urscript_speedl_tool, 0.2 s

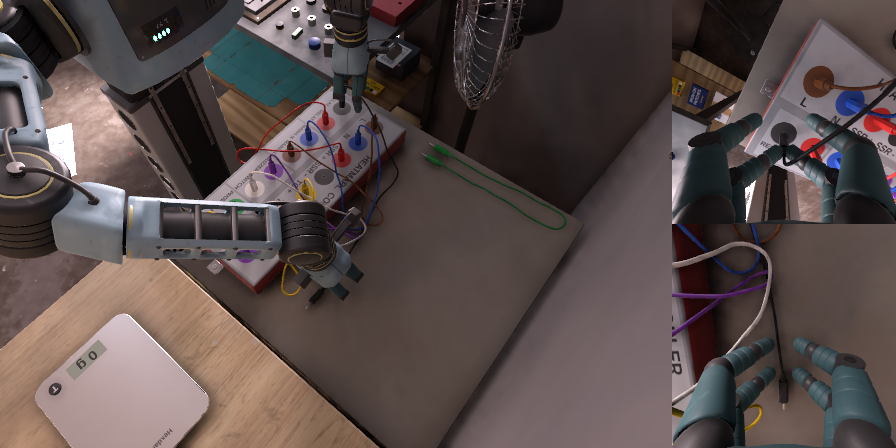R -33 725 308, 14 98 16, 76 0 -65, 18, tips 19 -17 131, 19 17 131, -19 17 131, -19 -17 131. L 4 669 675, 0 100 -2, -17 -2 -98, 44, tips 19 30 131, 19 -30 131, -19 -8 126, -19 9 127. Base. Camera 751, -3 87 49, 100 4 0

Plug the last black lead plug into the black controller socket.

speedl(in_tool([-0.064, -0.001, -0.004, 0.00, 0.00, 0.00]), a=5) # right
rq_move(212) # right
set_thumb([0.000, 0.000, 0.000]) # right
set_index([0.000, 0.000, 0.000]) # right
set_middle([0.000, 0.000, 0.000]) # right
set_ring([0.000, 0.000, 0.000]) # right
speedl(in_tool([-0.001, 0.000, 0.037, 0.00, 0.00, 0.00]), a=5) # left
rq_move(155) # left
set_thumb([0.000, 0.000, 0.000]) # left
set_index([0.000, 0.000, 0.000]) # left
set_middle([0.000, 0.000, 0.000]) # left
set_ring([0.000, 0.000, 0.000]) # left
set_base([0.000, 0.000, 0.00])
